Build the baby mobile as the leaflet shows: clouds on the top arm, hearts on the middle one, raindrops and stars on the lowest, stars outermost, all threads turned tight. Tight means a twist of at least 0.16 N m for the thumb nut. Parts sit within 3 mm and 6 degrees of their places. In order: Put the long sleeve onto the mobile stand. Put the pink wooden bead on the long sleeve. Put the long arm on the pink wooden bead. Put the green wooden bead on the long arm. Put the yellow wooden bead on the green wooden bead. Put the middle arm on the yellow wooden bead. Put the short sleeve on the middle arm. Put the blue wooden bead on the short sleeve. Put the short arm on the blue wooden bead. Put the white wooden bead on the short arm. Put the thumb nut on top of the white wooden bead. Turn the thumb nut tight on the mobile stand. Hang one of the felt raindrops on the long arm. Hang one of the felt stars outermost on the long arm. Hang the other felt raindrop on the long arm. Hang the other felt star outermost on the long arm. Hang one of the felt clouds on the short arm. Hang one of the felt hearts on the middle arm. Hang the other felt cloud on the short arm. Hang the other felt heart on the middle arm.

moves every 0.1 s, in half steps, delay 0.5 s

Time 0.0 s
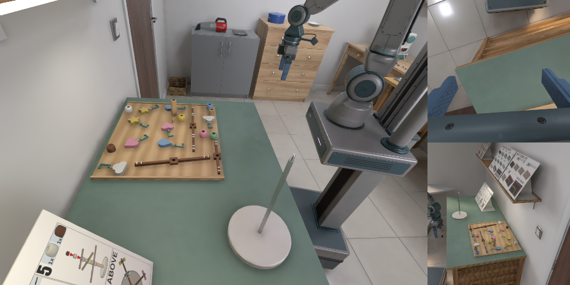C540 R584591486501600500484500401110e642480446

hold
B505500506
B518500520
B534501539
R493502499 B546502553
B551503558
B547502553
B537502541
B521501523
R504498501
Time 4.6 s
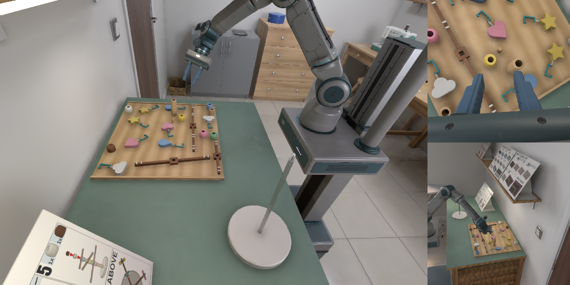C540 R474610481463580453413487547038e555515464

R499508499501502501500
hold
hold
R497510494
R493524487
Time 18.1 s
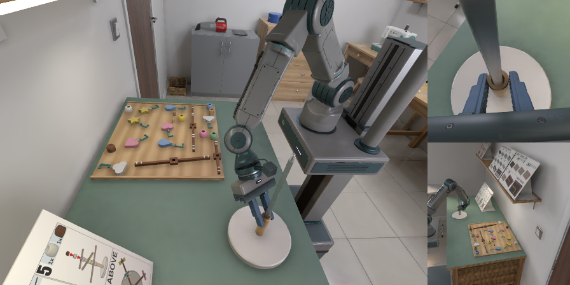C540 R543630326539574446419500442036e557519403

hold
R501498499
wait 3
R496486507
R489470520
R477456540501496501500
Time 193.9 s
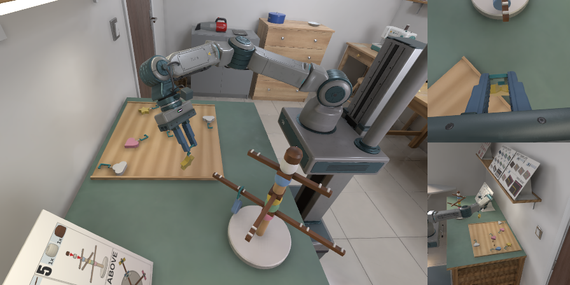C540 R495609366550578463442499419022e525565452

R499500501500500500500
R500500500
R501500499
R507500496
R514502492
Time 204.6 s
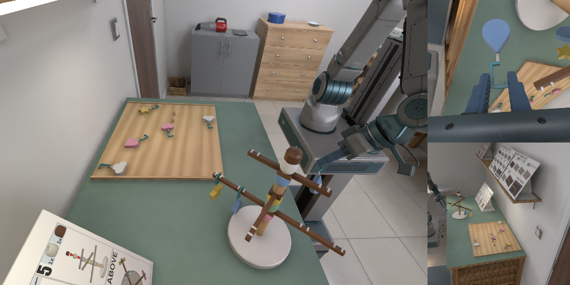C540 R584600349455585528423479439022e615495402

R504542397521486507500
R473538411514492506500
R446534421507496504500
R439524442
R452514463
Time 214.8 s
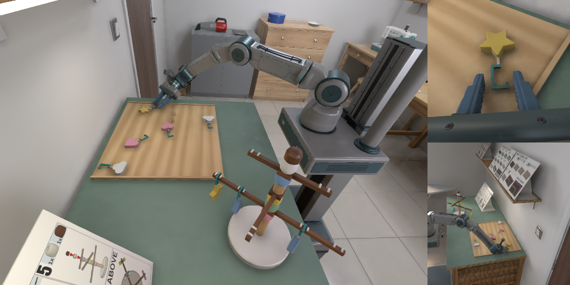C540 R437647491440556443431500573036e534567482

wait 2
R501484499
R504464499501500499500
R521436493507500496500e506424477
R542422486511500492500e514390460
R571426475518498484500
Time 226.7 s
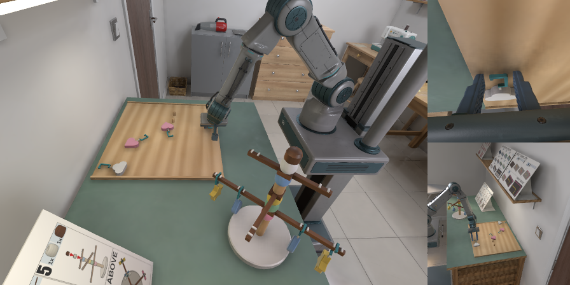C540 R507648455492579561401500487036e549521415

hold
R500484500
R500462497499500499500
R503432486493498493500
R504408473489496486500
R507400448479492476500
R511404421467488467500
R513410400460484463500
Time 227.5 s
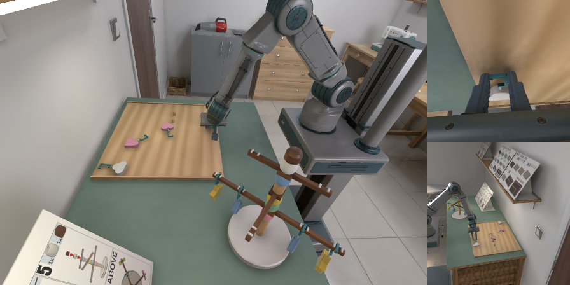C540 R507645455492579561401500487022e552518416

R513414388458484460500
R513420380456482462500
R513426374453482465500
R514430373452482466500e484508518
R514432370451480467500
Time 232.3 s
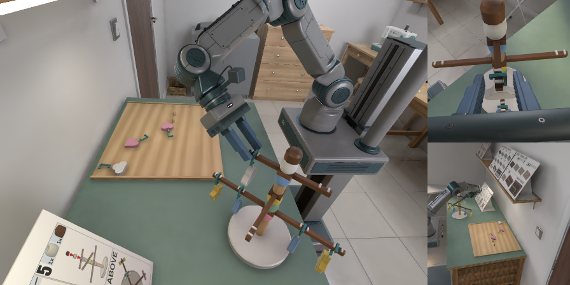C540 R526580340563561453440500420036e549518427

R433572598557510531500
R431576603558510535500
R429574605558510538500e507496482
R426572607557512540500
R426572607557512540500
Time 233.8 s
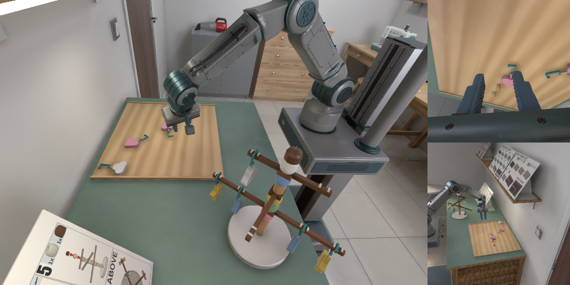C540 R477619410491586551410515459036e551520412

R497524506501500501500
hold
hold
hold
hold
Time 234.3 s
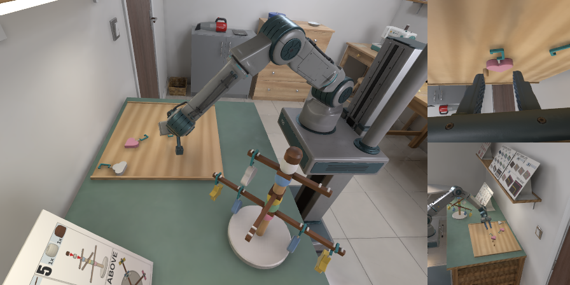C540 R466637427473566571407500465036e544537400

R499510507
R496522516500498500500
R493536527
R490540533500498500500
R490534527500498500500
R493522516
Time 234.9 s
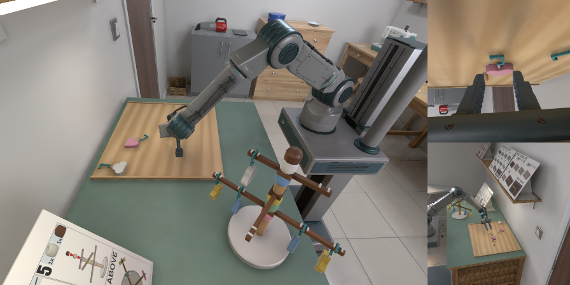C540 R466639428473566571406500465036e544539400

R499512507
R500504503
hold
R500498500500500500464
hold
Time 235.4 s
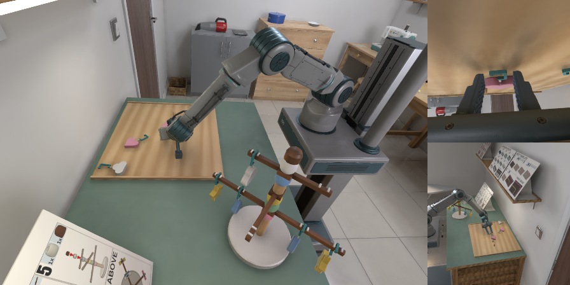C540 R464647434473566570407500463036e541543401

hold
hold
hold
hold
R501482499500498500500
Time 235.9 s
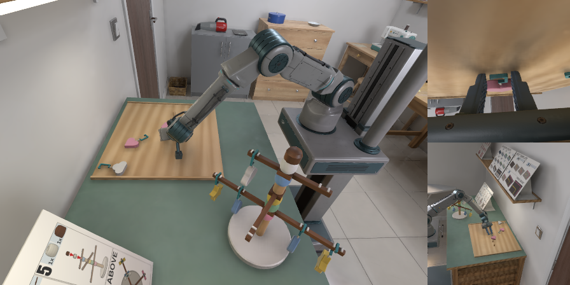C540 R464648435473566570407500463022e540544401

R501462496500496497500
R504436479501486484500
R507424459504472470500
R513430436507456456500
R514448421507444445500
R514458410509434441500
R514460407509430441500e507474521
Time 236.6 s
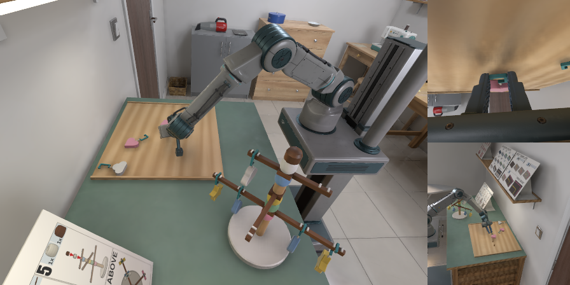C540 R464642434472566570408502461022e541541402

R516460405509426443500e506480520
R514462407507424445500
R516462405507422448500
R517460404509422452500
R516460405509420455500
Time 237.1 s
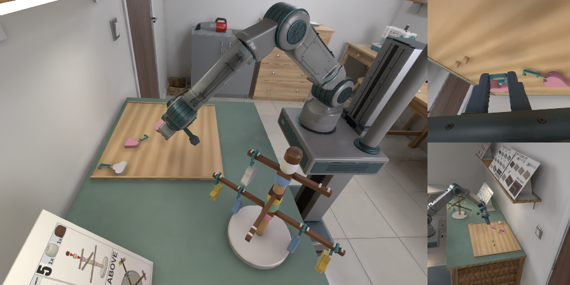C540 R467625411472576559454543422022e547527407

R514460404507418456500
R513460405506416460500
R516462405506414463500
R517462404506412466500
R517460404506412469500
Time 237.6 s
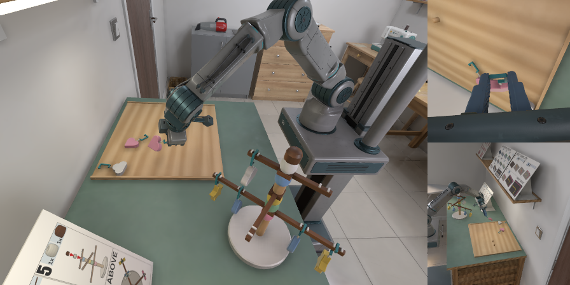C540 R471616388473585546529552420022e549525409

R517462407507410473500e492520486
R521464408507410476500
R523468410504410479500
R528470410504408482500
R533472411504408487500
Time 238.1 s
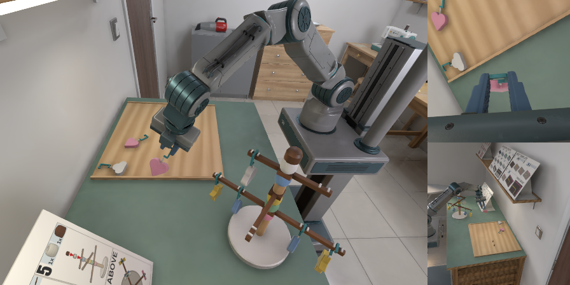C540 R475604360475593528593531481022e548527406

R535476414503408489500
R540480415503406492500
R542484418503406494500
R550486419504406499500
R554490421503408503500e504508484
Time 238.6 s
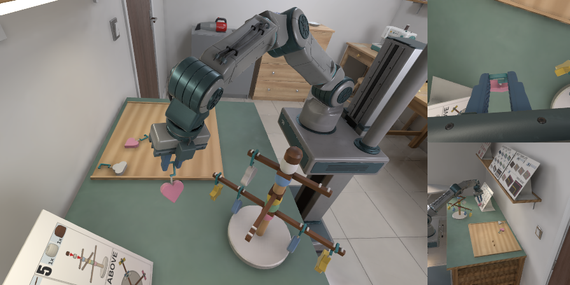C540 R482595335476596511579513560022e547533400

R557494424501408504500
R559498427501408507500
R567502428500408511500
R571506435500412514500
R567514451501424513500
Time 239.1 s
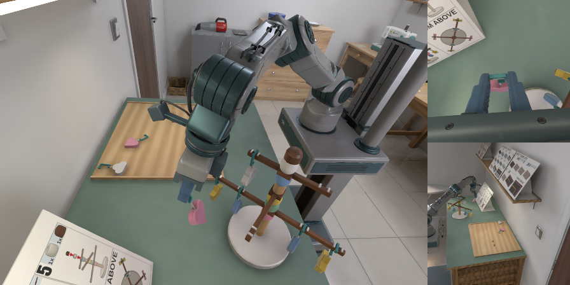C540 R494591313478597494506507600022e549535394

R559522469500440511500
R545528492499464507500
R528526511500484503500e486496525
R513516513500494500500e489500517
hold
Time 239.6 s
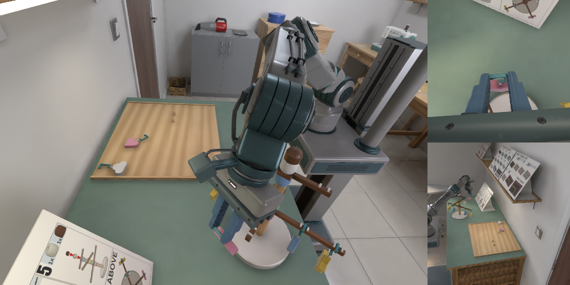C540 R511592295480595478431502573022e551535392

hold
R500500500
R501502501
R507502507
R513500516
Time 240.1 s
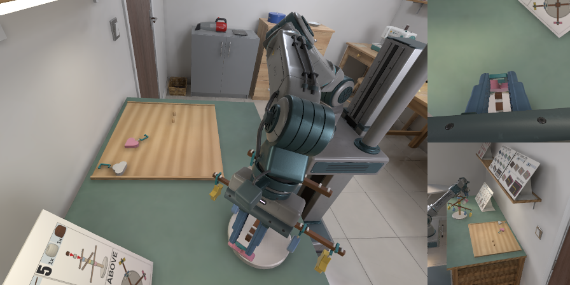C540 R518597295481595474419500559022e549534396

R520498528
R525498537
R524500533
R517500523500500500500
R508502511
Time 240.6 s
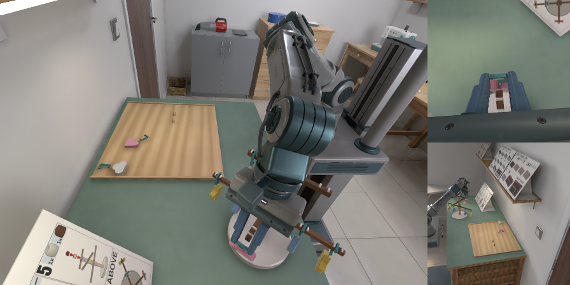C540 R519598296481595474419500559022e549533397

hold
hold
hold
R500502500
R500506500
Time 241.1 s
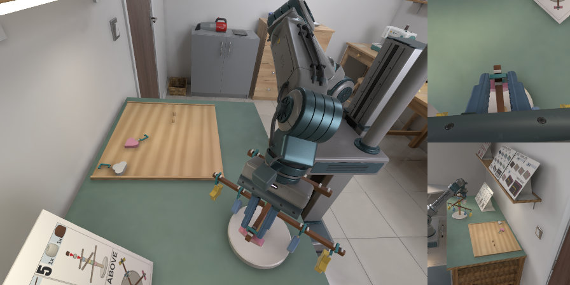C540 R525597303480594474420500559022e550527404

R500510500
R500508500
R501504501
R501502501499500501514
R499500501
hold
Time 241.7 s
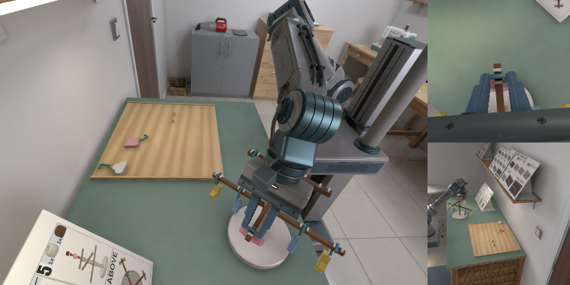C540 R525599303481595474420500559022e549527404

hold
hold
hold
hold
hold
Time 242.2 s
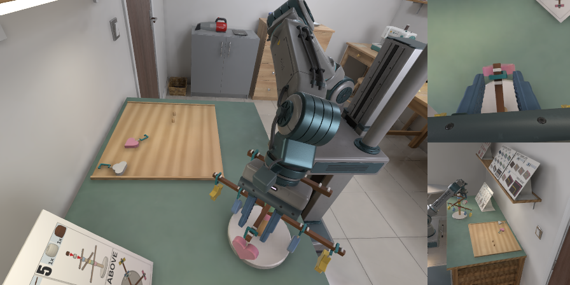C540 R525599303480594473420500559036e549527404

hold
hold
hold
hold
hold
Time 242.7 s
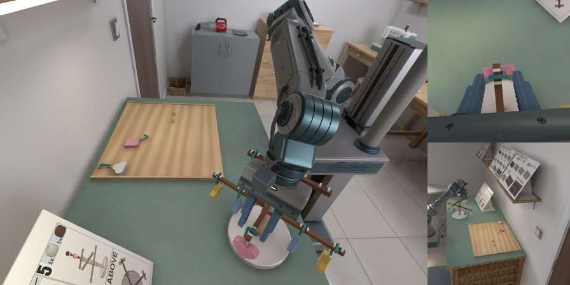C540 R525599303480594473420500559036e549527404

hold
hold
hold
hold
hold
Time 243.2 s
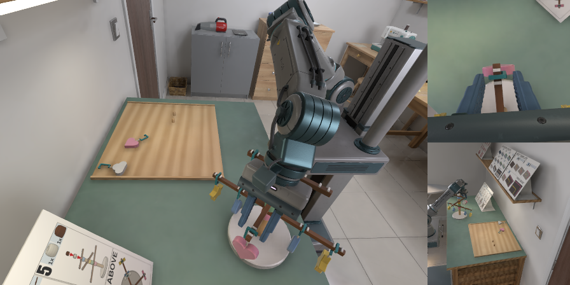C540 R525599303480594473420500559036e549527404

hold
hold
hold
hold
hold
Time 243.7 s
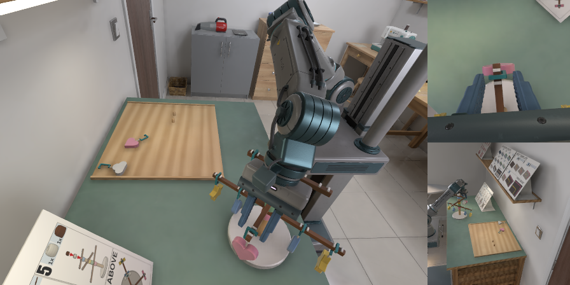C540 R525599303480594473420500559036e549527404

hold
hold
hold
hold
hold
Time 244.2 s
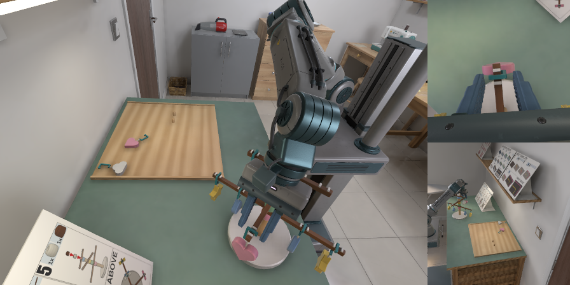C540 R525599303480594473420500559036e549527404

hold
hold
hold
hold
hold
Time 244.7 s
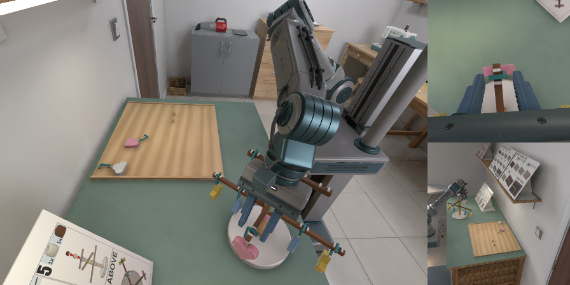C540 R525599303480594473420500559036e549527404

hold
hold
R500482500
R499462499
R492438492
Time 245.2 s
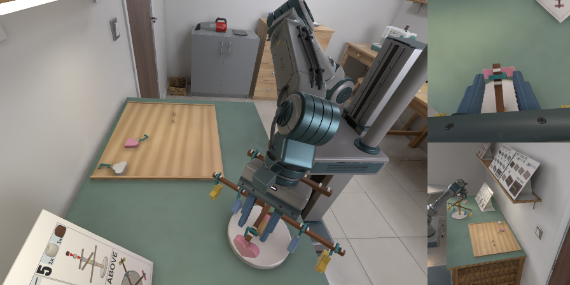C540 R525599303480594473420500559036e549527404

R482426484500502500500
R465446493503506503500
R445480510504510507500
R422516532503516511500
R405540549504520516500e480512517
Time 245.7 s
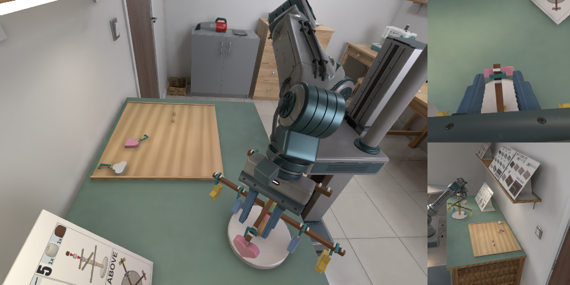C540 R524594303480594473420500559036e550526405

R394552561506524517500
R388556566504526516500
R388556569501528516500
R391554572500528514500
R392554573499528513500
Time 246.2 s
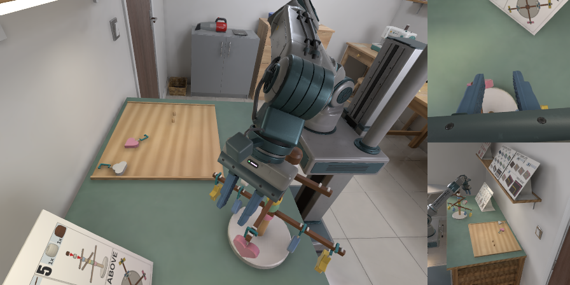C540 R507589307470593479427492568036e550527404

R392554576499530513500
R397552581496530510500e470532521
R402550583493532507500e467536527
R404548590490534504500e469538528
R408548592490534504500e473538527
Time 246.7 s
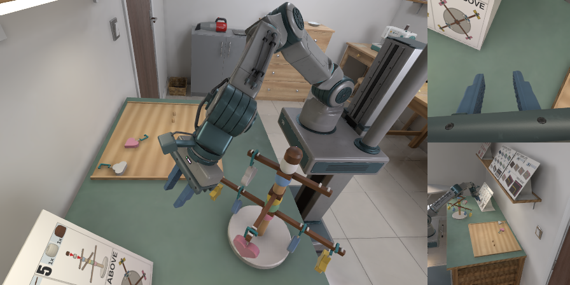C540 R478604326455589490448483584036e544532408

R409546593489534508500e475536528
R408540595487532516500
R405534598487530524500
R404530599489526534500
R409522590490520541500
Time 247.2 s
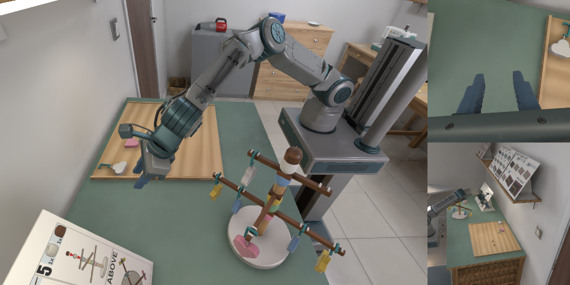C540 R454617347449586499474485595036e537540413

R421518579491516542500e493518504
R439530555493510535500e489532497
R458546534497504525500e486544492
R473548516499502516500
R486538503
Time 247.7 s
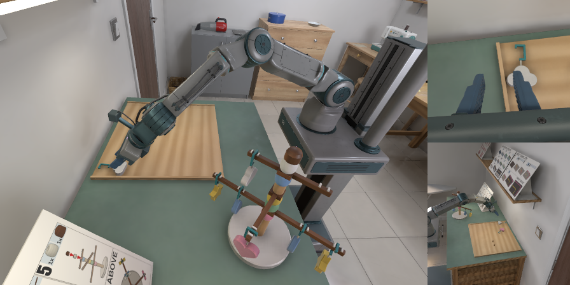C540 R427627375430571507505495600036e531548420

R494522500
hold
hold
hold
R493508499500498500500
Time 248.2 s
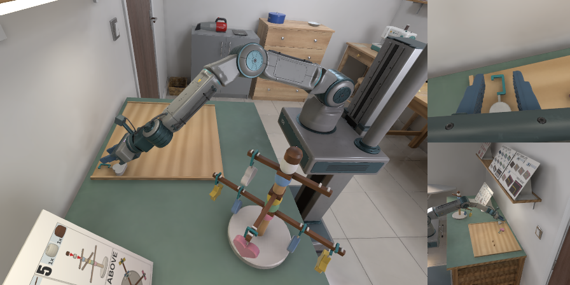C540 R416637384418556509511500599036e529557419

R482518499500496500500
R473532499500496500500
R467536499500496500500
R473532499
R480520500
R492508500
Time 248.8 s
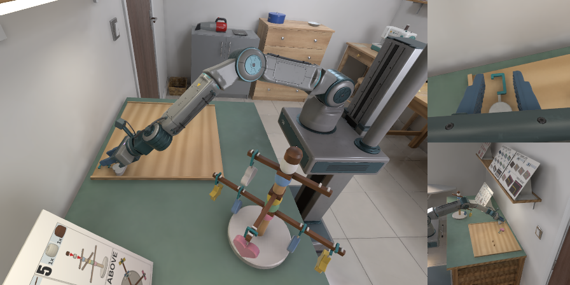C540 R415640384418556508510500600036e528562418

R497502500
hold
hold
R500500500500500500464
hold
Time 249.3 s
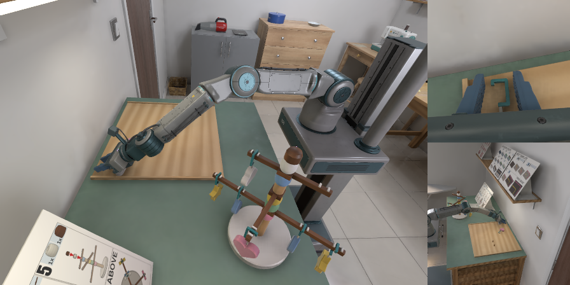C540 R408648384418556506508500600036e526574417

hold
hold
hold
hold
R503484500
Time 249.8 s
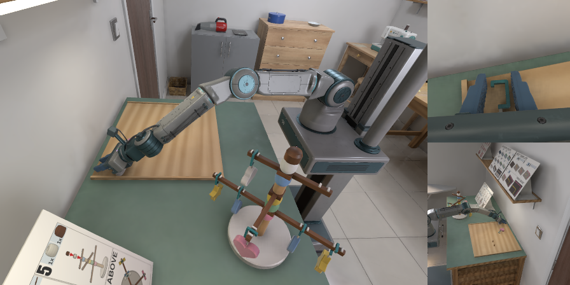C540 R408648384417556506507500600022e526574417

R507468499499502499500
R523462497497510494500
R545472497496522487500
R576488497493540482500
R605500503490558476500e514460480
R624506520492574477500e516468476
R631508541499586482500e514484472
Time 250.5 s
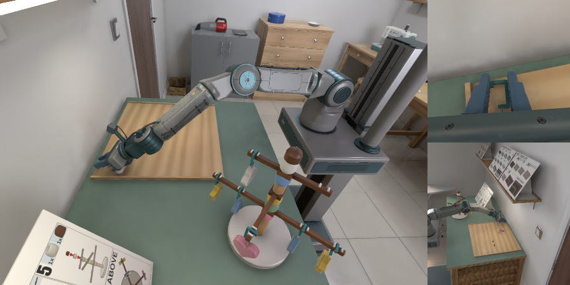C540 R410642384418557508510501599022e527568417

R627506562506590489500
R616502582511590497500
R599500596520582506500
R581498598524570510500
R555506581521552510500
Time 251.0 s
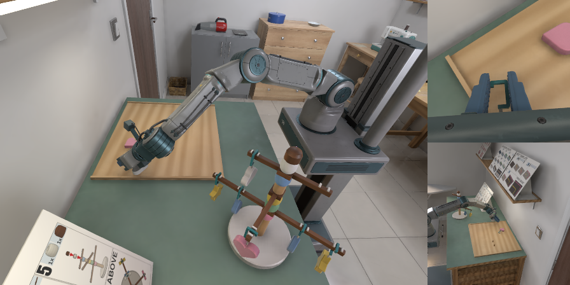C540 R434641386439570537554503584022e530559413

R535514558514536508500
R518526533508520506500
R506530514
R501520504
R501508501500500500514
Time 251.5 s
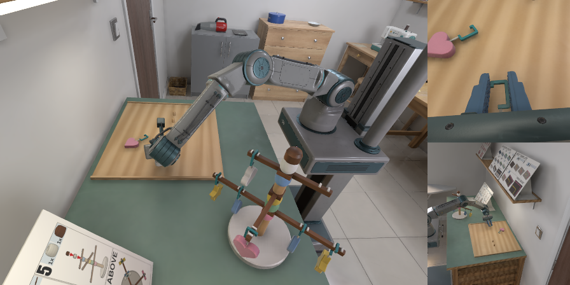C540 R461642409481560578597499525022e531559409

hold
hold
hold
hold
hold
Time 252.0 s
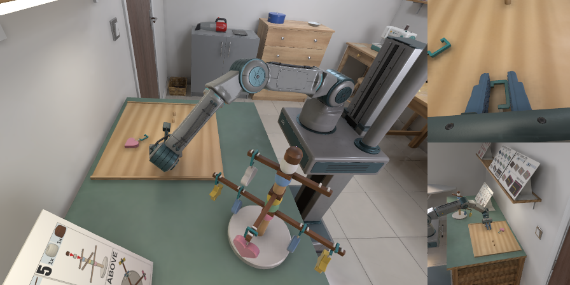C540 R463647414487556582599500516023e530564409

R503488489
R504476476
R506464463497502503500e506488492
R507460462492508508500
R506466477480518520500
R501476496467528530500
R499480510458542537500
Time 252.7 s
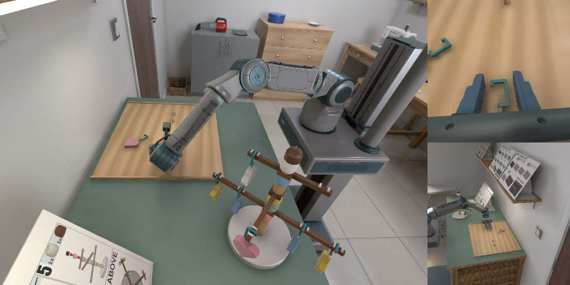C540 R464645411487556582599500516036e531563408

R497480511450552541500
R499482510448558541500
R499482513448562535500
R499484513448566530500
R499488510449570525500e507464575
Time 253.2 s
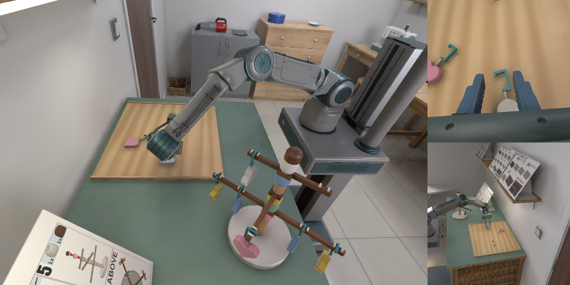C540 R465637407488568573598519498036e532555410

R499490510450572518500
R499494510452574511500
R499496510453576507500
R499498510455576500500
R497500508455576494500
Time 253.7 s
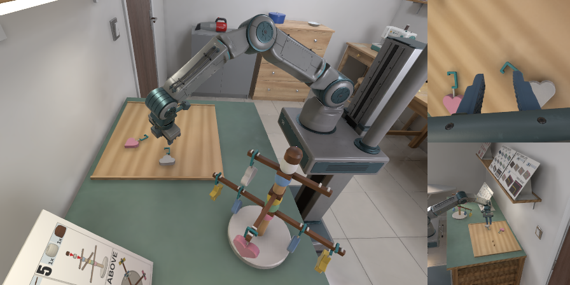C540 R464633409494592539568533435036e534540428

R497504511456576487500e499516572
R499506510458576480500
R497508511458574475500
R499510510458572469500
R499514510460570463500
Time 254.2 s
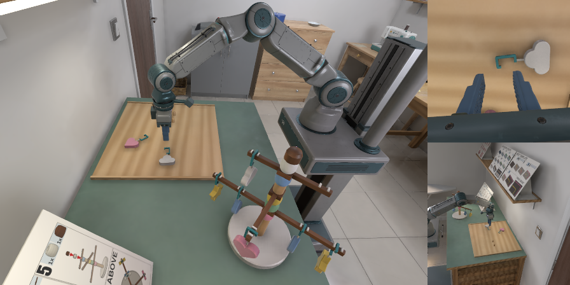C540 R464631412501600495497495400036e536535449

R497516511460568458500
R497518511462564453500
R499518513465556450500
R500516511469546452500
R499512507477532463500
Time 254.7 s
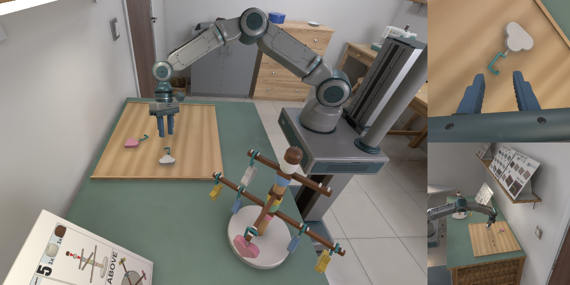C540 R463633415508589455431472433036e535544465

R499508504486520477500e499534518
R501504501494510489500
R501502501
hold
hold
